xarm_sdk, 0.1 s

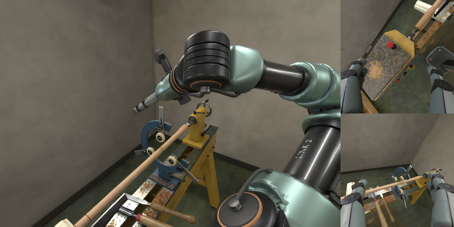R 377 -416 1537, 75 -44 -50, -32 -90 31, 126, tips 0 -75 146, 12 74 147, -12 74 147. L 396 364 1427, 43 -7 -90, -73 -61 -30, 126, tips 0 75 145, 12 -74 147, -12 -74 147. Base. Head -55 26. Camera 105 -77 1690, 51 -74 -43, -82 -57 0
right.set_servo_cartesian([376.7, -416.2, 1537.2, 148.5, -54.2, 6.8])
right.set_gripper_position(850)
right.move_thumb(0.0, -74.9, 145.6)
right.move_index(11.5, 73.6, 146.7)
right.move_middle(-11.5, 73.6, 146.7)
left.set_servo_cartesian([396.0, 363.7, 1426.6, -161.4, -18.0, -56.2])
left.set_gripper_position(850)
left.move_thumb(0.0, 75.1, 145.4)
left.move_index(11.5, -74.1, 146.5)
left.move_middle(-11.5, -74.1, 146.5)
base.move(0.0, 0.0, 0.0)
head.move(-55.4, 25.6)

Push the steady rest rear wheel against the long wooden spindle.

right.set_servo_cartesian([376.3, -417.2, 1537.2, 148.4, -54.2, 6.9])
left.set_servo_cartesian([395.6, 362.8, 1426.9, -161.3, -18.1, -56.2])
base.move(11.4, -48.4, -0.6)
